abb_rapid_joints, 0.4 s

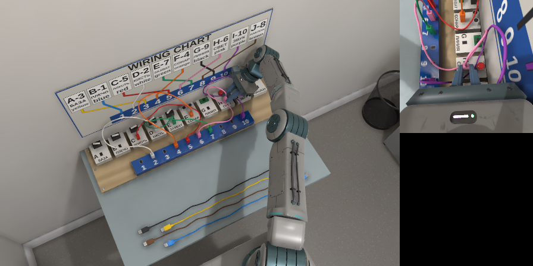R joints 36 87 29 32 3 80 -121, 688 -211 55, 3 59 -80, 100 0 4, 14. Torso joints 589. Base. Camera 41 237 1358, 39 -20 -90, -44 -90 1
MoveAbsJ [36.5,86.7,29.4,32.0,2.7,80.3,-121.4], vmax, fine, tool0;
g_MoveTo 13.8;
Set_torso [588.9];
Set_base [0.0,0.0,0.0];

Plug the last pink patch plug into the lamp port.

MoveAbsJ [36.3,86.8,29.1,32.3,2.4,79.6,-121.1], vmax, fine, tool0;
g_MoveTo 0.0;
Set_torso [588.1];
